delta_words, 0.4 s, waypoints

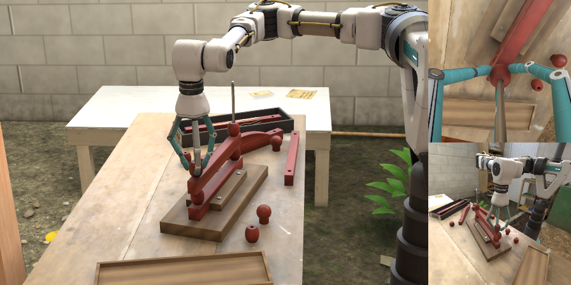R -73 719 1556, 0 100 0, 94 0 -35, 29, tips 0 -20 198, 19 11 199, -18 11 199. Base. Camera 1612, -1 39 92, 100 4 0

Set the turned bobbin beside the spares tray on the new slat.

R left 1 down 2 tipaway 0 open 5t500497500i502502500m497501500 B500500500
